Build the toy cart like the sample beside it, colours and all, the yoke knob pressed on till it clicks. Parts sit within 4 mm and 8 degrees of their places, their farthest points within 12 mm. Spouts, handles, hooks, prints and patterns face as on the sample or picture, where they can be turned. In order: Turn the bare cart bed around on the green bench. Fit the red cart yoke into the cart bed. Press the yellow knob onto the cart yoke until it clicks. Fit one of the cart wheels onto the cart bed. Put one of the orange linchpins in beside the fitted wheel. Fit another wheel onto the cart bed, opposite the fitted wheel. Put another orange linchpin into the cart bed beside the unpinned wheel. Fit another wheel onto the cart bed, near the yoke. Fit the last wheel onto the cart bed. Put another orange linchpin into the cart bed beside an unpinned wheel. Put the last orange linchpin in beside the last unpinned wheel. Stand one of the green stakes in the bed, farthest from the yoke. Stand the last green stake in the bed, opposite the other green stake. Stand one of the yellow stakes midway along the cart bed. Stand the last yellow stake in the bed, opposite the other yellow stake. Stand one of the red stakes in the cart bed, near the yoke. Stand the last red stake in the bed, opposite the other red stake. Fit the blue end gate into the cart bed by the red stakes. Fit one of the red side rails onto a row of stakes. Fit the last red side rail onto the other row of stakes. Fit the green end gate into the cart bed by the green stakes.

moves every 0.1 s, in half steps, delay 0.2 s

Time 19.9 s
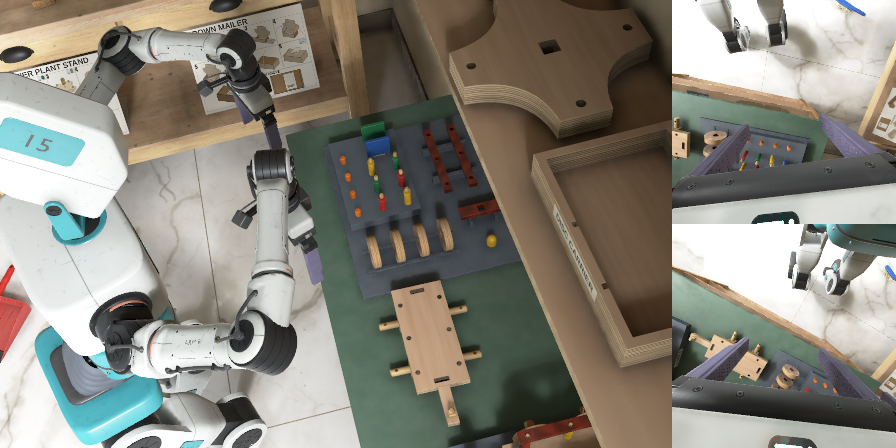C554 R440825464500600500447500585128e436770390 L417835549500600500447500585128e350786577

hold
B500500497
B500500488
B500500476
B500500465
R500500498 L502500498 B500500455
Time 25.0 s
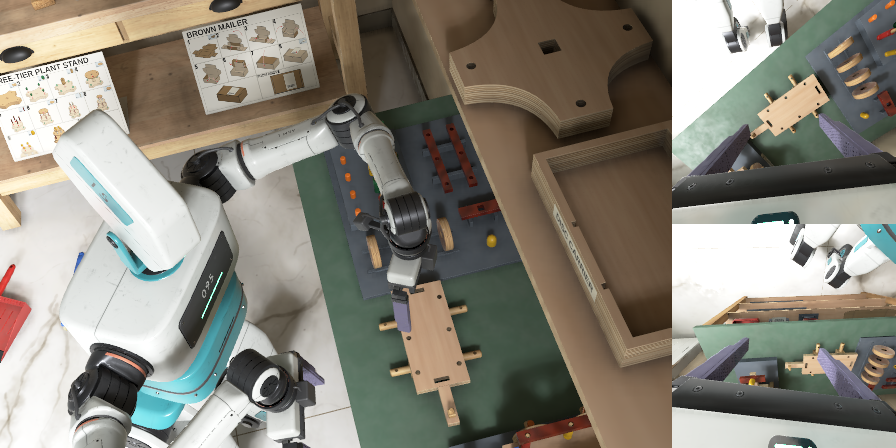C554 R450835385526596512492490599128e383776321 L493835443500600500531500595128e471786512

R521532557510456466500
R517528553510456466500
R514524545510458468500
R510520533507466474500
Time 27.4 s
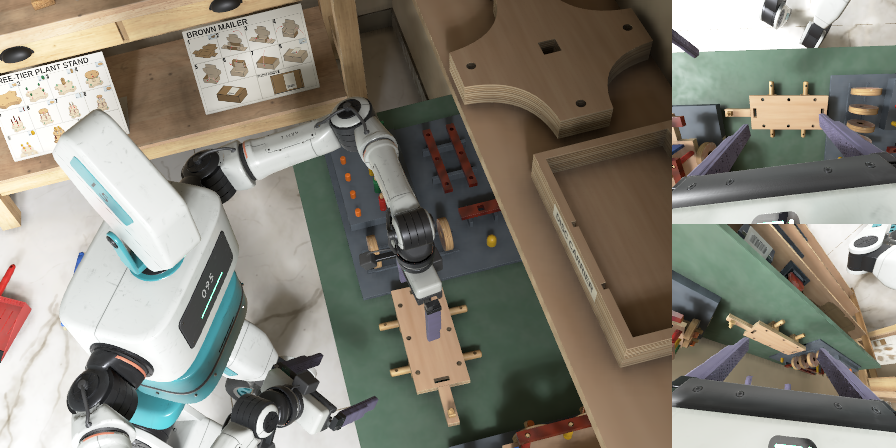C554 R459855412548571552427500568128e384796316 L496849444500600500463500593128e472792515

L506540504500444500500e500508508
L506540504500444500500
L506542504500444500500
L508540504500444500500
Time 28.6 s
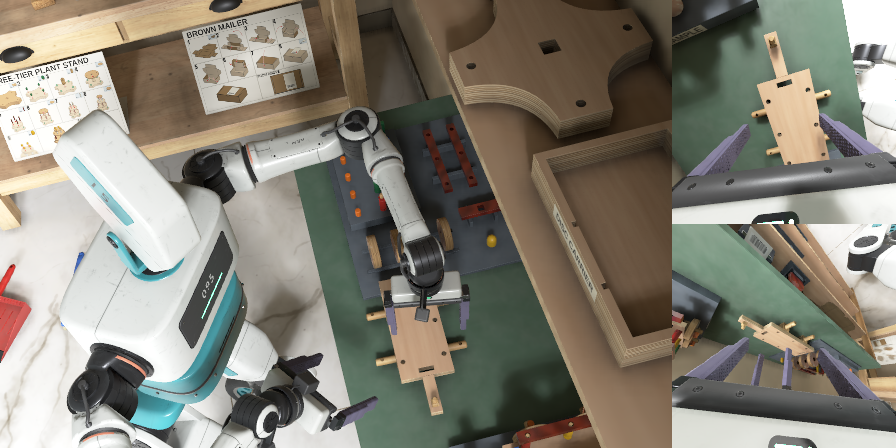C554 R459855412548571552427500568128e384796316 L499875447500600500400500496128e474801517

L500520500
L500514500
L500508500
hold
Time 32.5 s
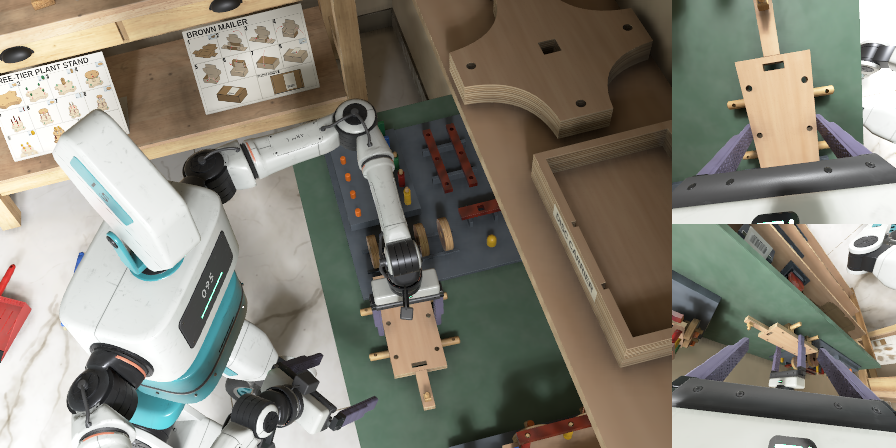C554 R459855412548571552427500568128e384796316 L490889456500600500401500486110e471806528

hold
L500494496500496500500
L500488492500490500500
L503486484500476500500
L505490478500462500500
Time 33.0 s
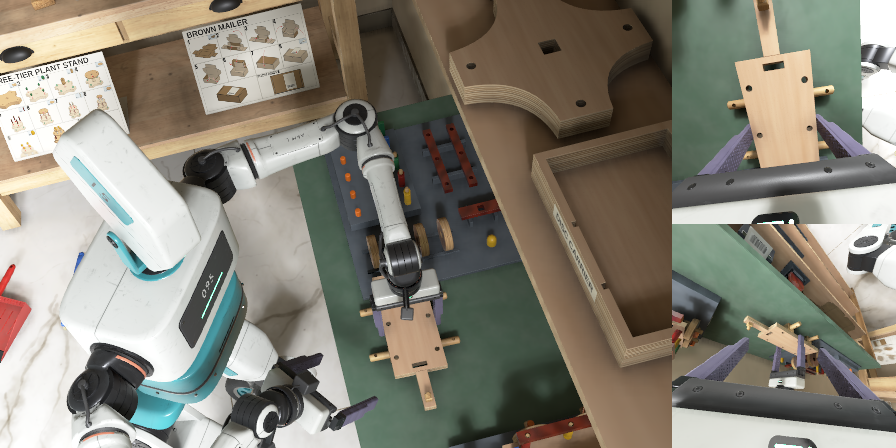C554 R459855412548571552427500568128e384796316 L489889456500600500401500483110e471806527

L505490472500454500500
L506492468500450500500
L505494470500446498500
L503494472500446498500e505496474
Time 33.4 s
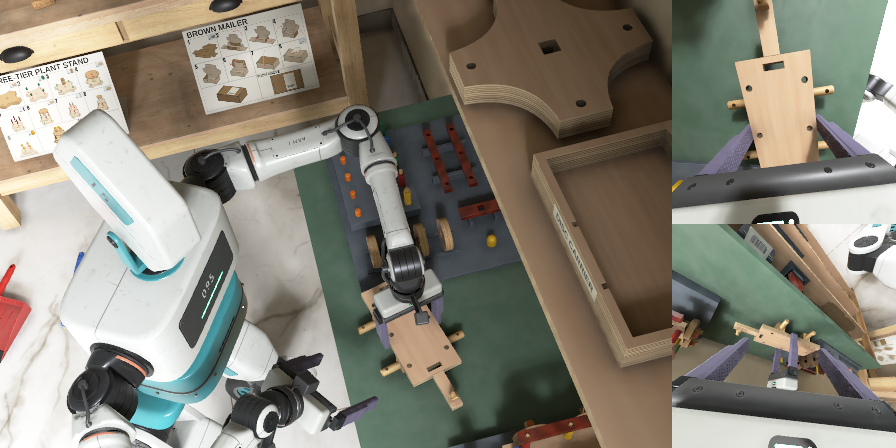C554 R459855412548571552427500568128e384796316 L490887451499600500411499454110e473806523

L503494474500446500500e505494472
L503496476498444500500e503492478
L503498480498444500500
L503498486500446500500
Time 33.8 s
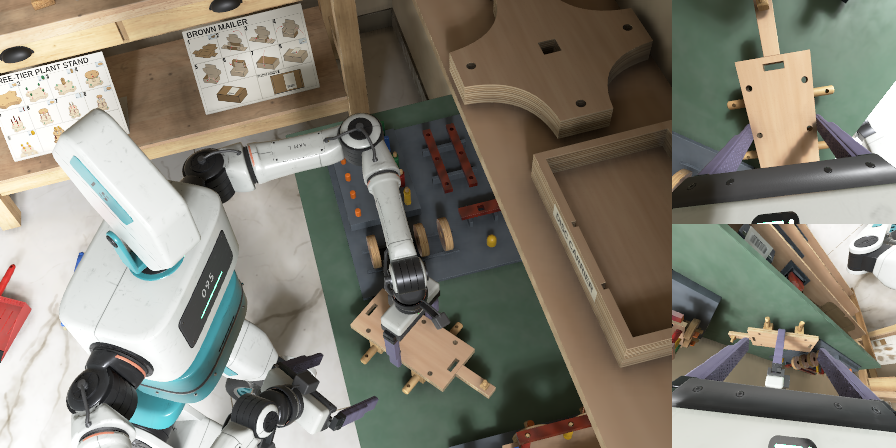C554 R459855412548571552427500568128e385796316 L491886445499600500438500421110e474805517

L501496488500446500500
L498498492500446500500
L500498496500446500500
L500498500500444500500
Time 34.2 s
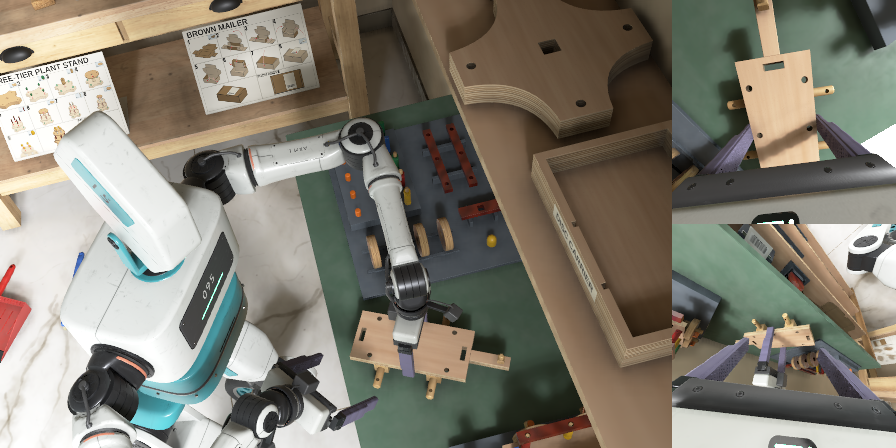C554 R459855412548571552427500568128e384797316 L492886441499600500477500403110e474805513

L498498504500444500500
L498500508502446500500
L498500510502446500500
L495500512500446500500
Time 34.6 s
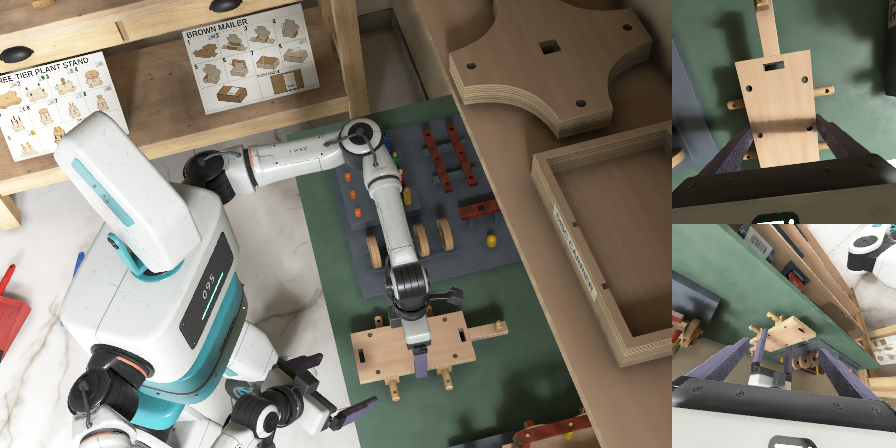C554 R459855412548571552427500568128e384797316 L492886442500600500520500402110e474805513

L495502514500446500500
L497502514500450500500
L498502510500462500500
L498502506500472500500
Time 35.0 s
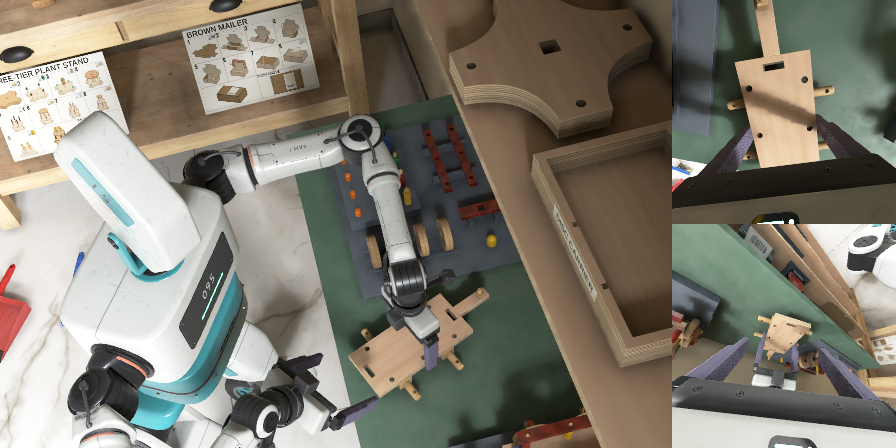C554 R459855412548571552427500568128e384797316 L491887444500600500559500419110e474805516

L498504504500484500500
L498508502500494500500
hold
L500500502
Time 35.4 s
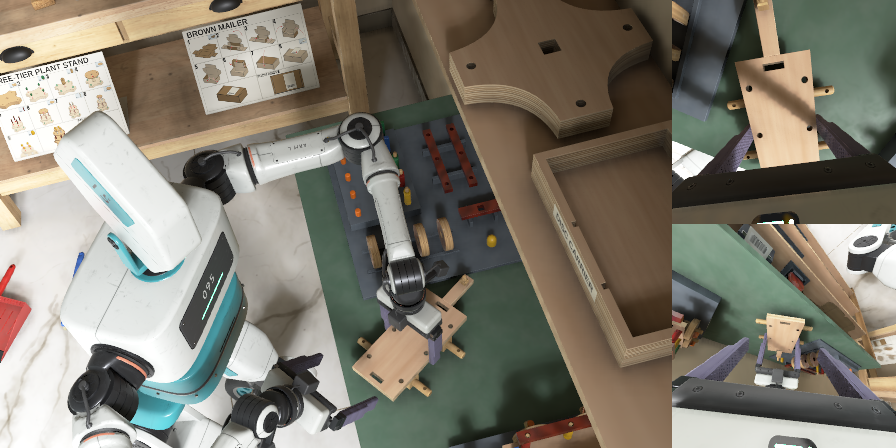C554 R459855412548571552427500568128e384797316 L490888446500600500573500431110e474805517

hold
hold
L500500500500500500518
hold
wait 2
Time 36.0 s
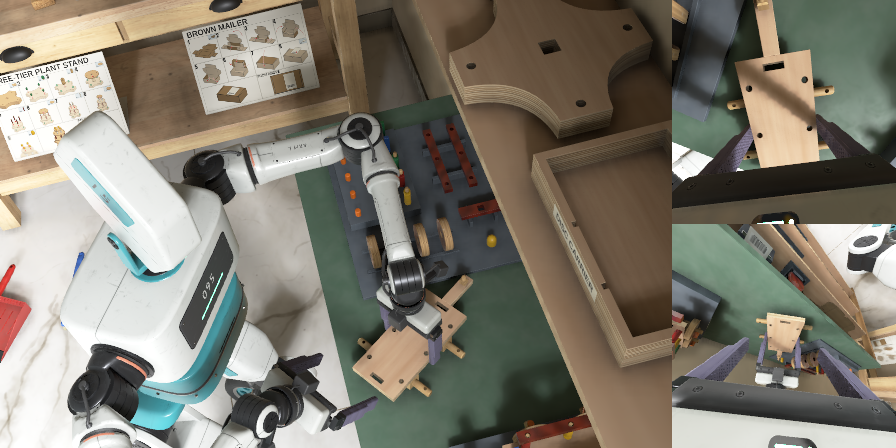C554 R459855412548571552427500568128e384797316 L490889446500600500573500431110e474806518

hold
hold
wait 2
R502518504 L500484500
R506540506 L500466502
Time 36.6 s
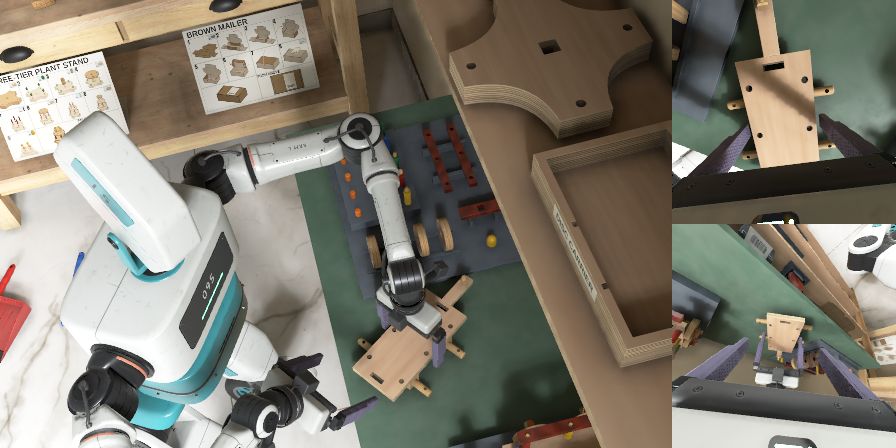C554 R459855412548571552427500568128e384797316 L490889446500600500573500431128e474806518

R511564511 L506464508500502500500e498476506
R515582517 L509468516500506500500
R519590519 L517476529500508500500
R519582521 L522482539500512500488
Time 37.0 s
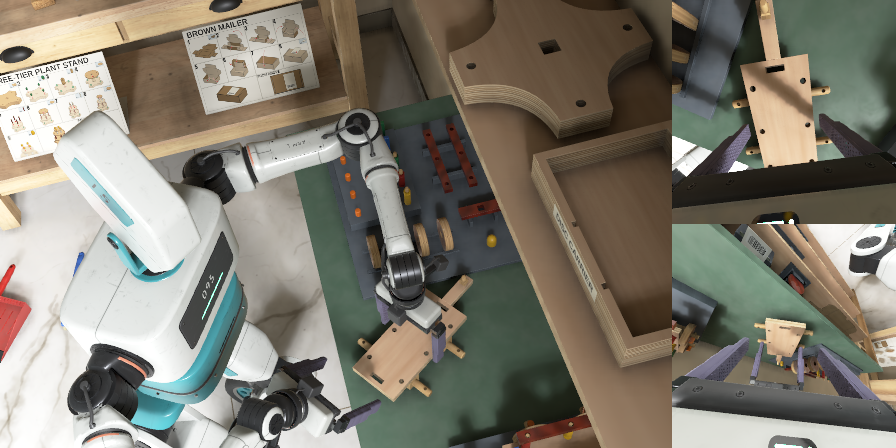C554 R460864413548571552427500568128e388801317 L491883447500600500572500431128e473802519

R515556519 L522486539500522500500
R513528515 L520488539502532500500
R510512508 L526488547502544500500
R506506504 L533486558500554500500
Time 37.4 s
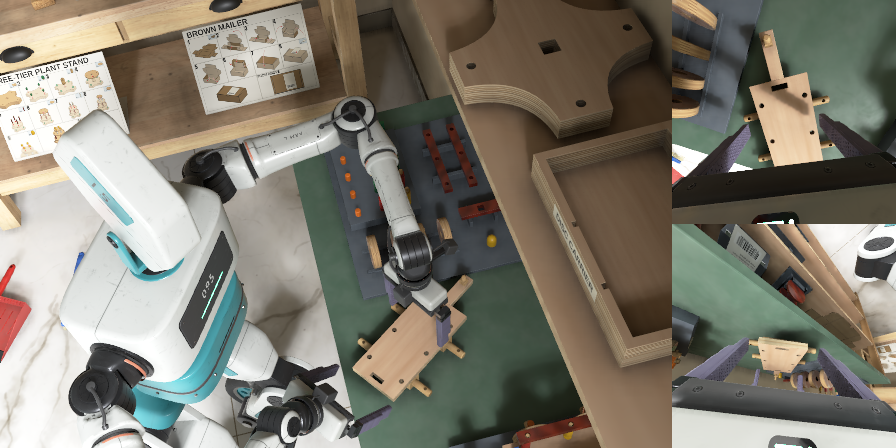C554 R464881418548571552427500568128e397812320 L495879454500600500564500423128e472801525

L541482570500556500500
L544482578500556500500
R500500500 L546482584500558500500
L550482589500558500500
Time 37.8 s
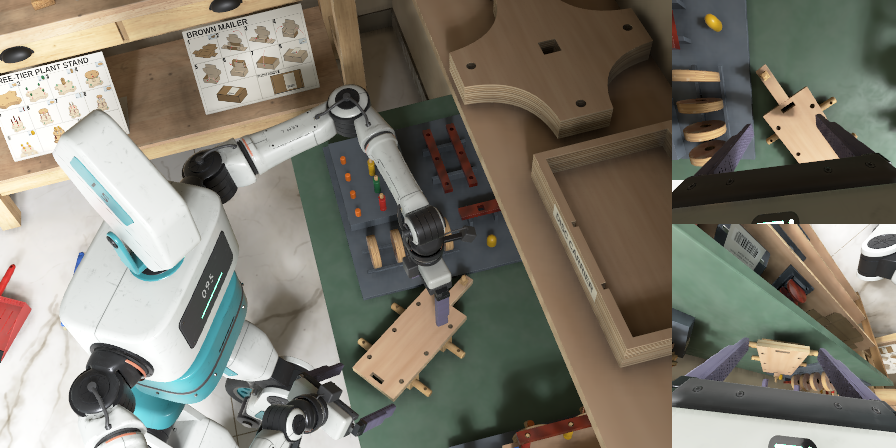C554 R466883419548571552427500568128e399813321 L502876467500600500530500405116e469801534

L552482589500558500500
L550482589502558500500
L550482589500556498500e485492523
L548482588500556498500
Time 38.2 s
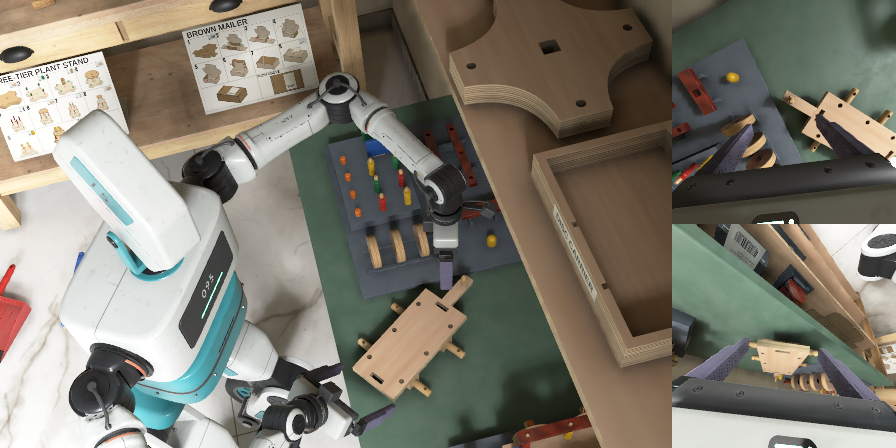C554 R466883419548571552427500568128e399813321 L513871487499600500486499401116e464801543

L546486582502558500500
R500500500 L542492576502558500500
L537500566500556500500
L531506558500554498500
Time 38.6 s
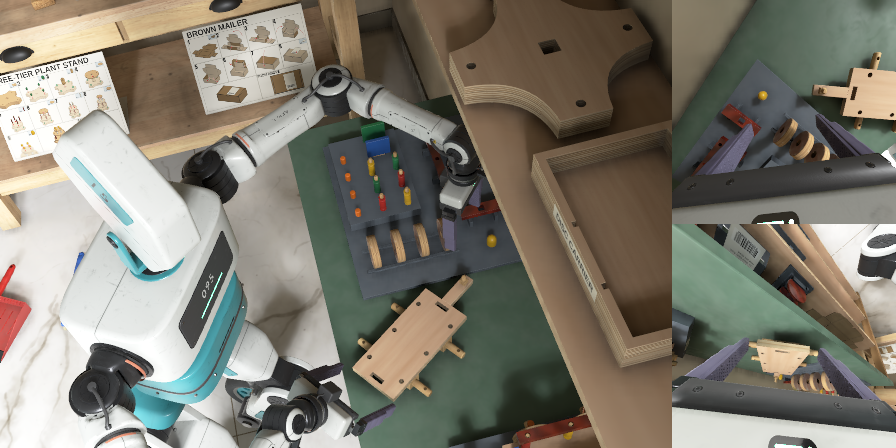C554 R466883419548571552427500568128e399813321 L524868506499600500446499416116e461800547

L524508541502544498500
L519510529502532498500
L517516529500530500500
L518526535500532500500
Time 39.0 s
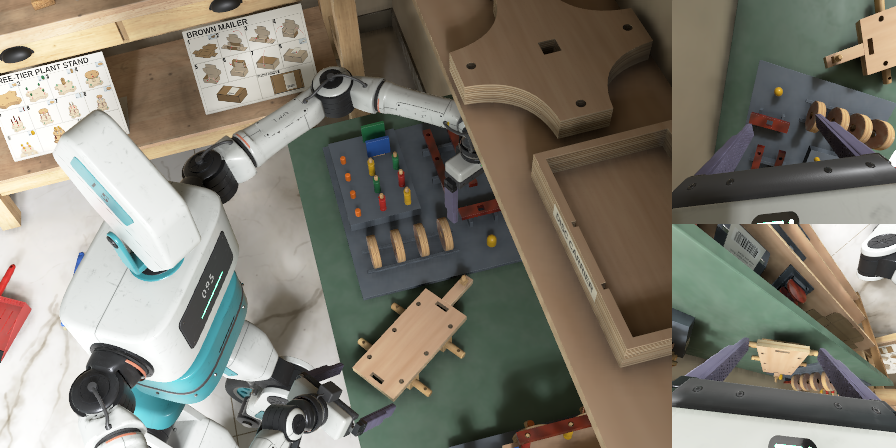C554 R466883419548571552427500568128e399813321 L531868519499600500418499443116e461802547

L517544531500538500500
L513558523500542500500
L507548512500528498500
L504532504500512498500
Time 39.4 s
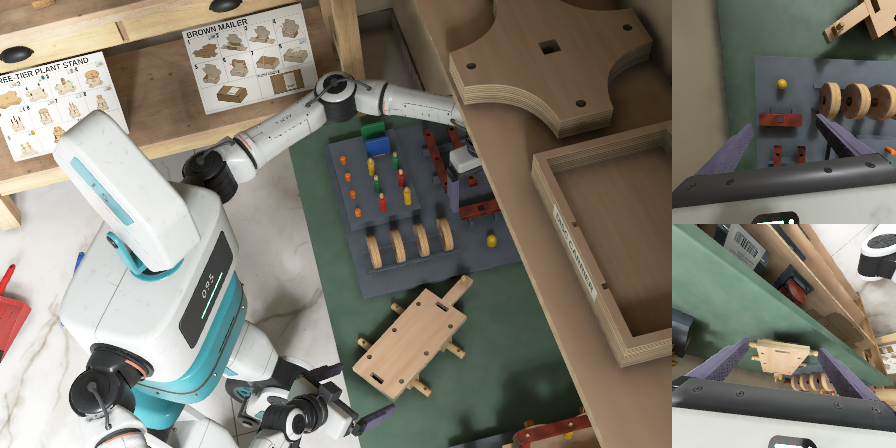C554 R466883419548571552427500568128e399813321 L534875526499600500406499466116e462805546

L500518500
L500510498500502500500
L500504500
hold
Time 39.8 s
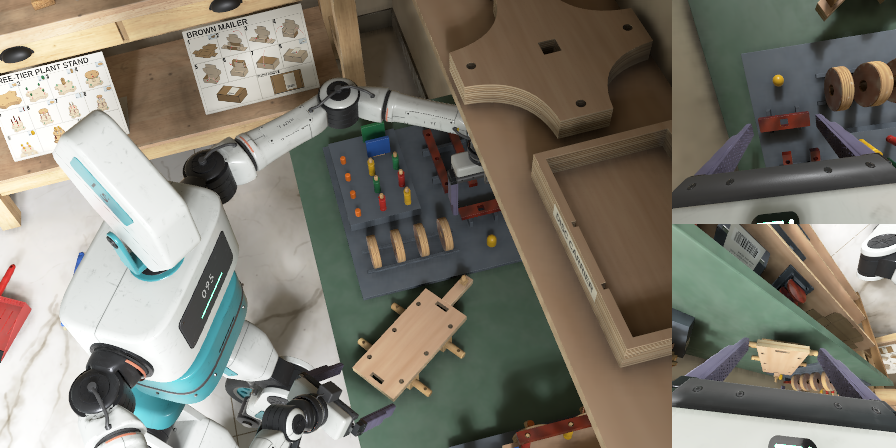C554 R466883419548571552427500568128e399813321 L535883527500600500402500480116e463808545

hold
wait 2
R506508506
R511516511 L500502500
R513522515 L500512500
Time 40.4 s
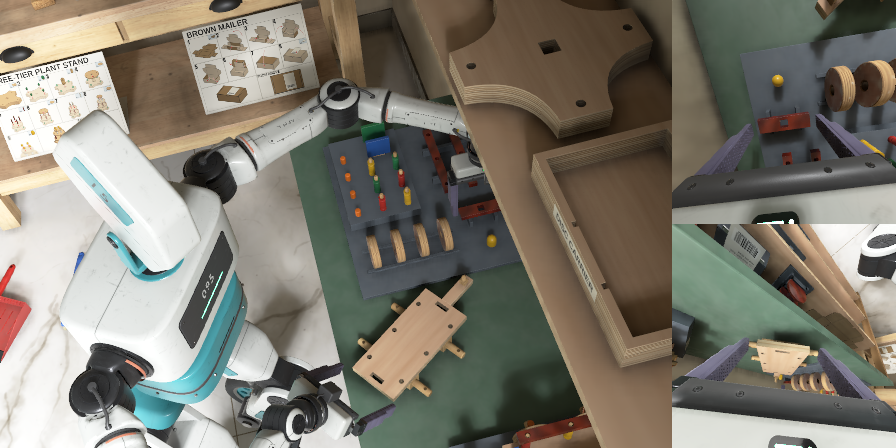C554 R466883419548571552427500568128e399813321 L535883527500600500402500480116e463808545

R515522515 L498520500502500500500
R511516513 L500520500
R508510508 L500516500
L500508500
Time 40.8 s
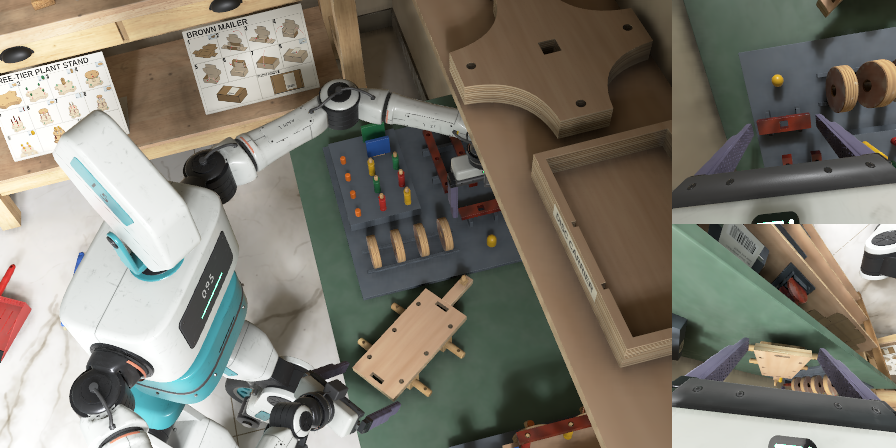C554 R469887422548571552427500568128e403817324 L535886527500600500402500480116e463809545

L500502500
hold
R500500500500500500460 L500500500500500500472
R500500500500500500460
R500500500500500500460
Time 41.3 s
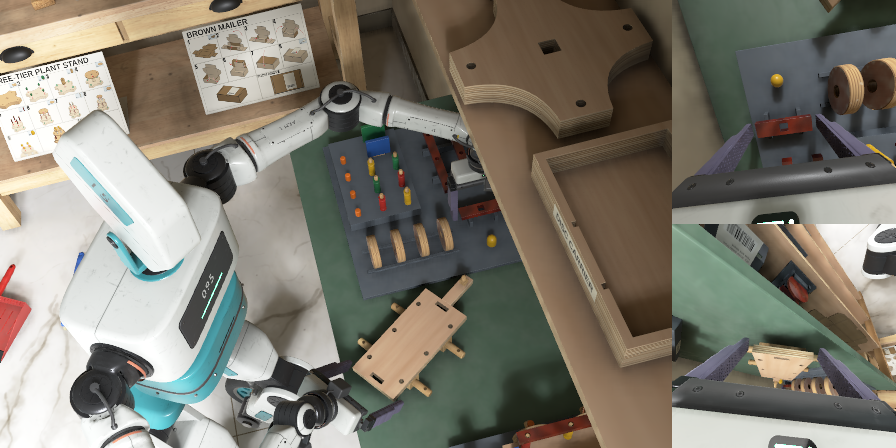C554 R470888423548571552427500568128e404818325 L535888527500600501402500480116e463810545

hold
R500500500500500500460
R500500500500500500490
R500500500500500500490
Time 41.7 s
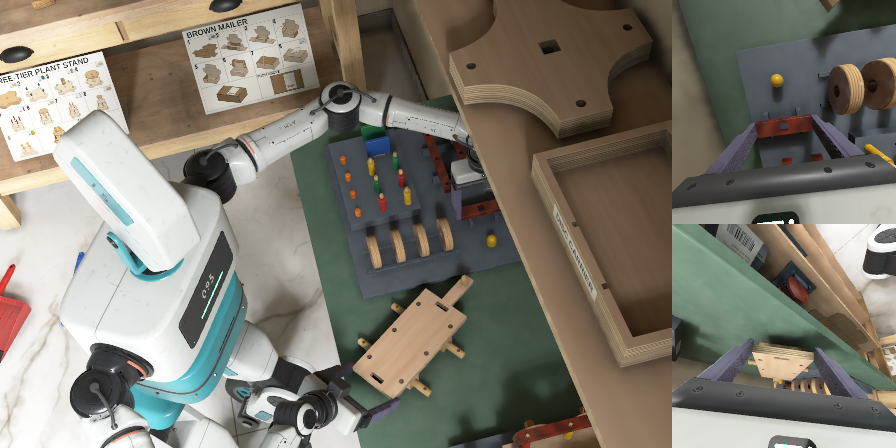C554 R470888423548571552427500568110e404818325 L535888527500600501402500480099e463810545

R500500500500500500490
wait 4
R502494502498500502500
R504488502494500506500 L500498500
R504484504494500506500e521464511 L500484500498502500500
R504484504494500506500e518468509 L500466498498508500500
R504484504494500506500e517472511 L495448484496518502500
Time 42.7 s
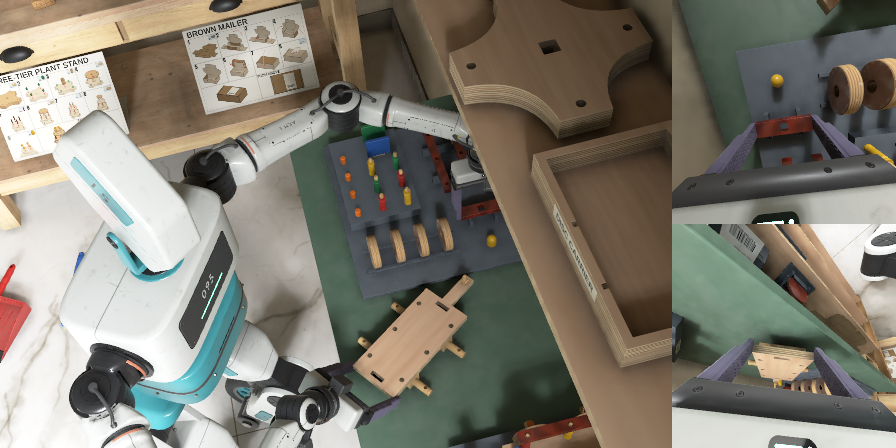C554 R470887424546574549427500568110e406815326 L535887527500600501402500481099e463810545

R504484502494500506500 L491440470494526504500
R502484502494500506500 L492452464494528504500e500478494
R502484504496500506500 L492466458492526502500
R504484504496500504500 L487474439492532504500
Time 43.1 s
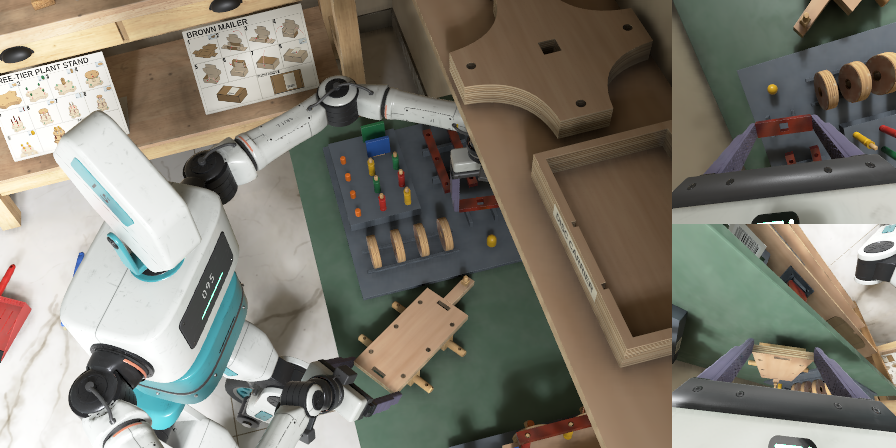C554 R471883424542579545427500568110e410808329 L534876523499600497400498496099e463806545

R504484504494500504500 L482476421490540504500
R504482502494500506500 L479482405488544503500
R504484502494500506500 L477490401488544503500
R502486502496500504500 L478502409490542504500
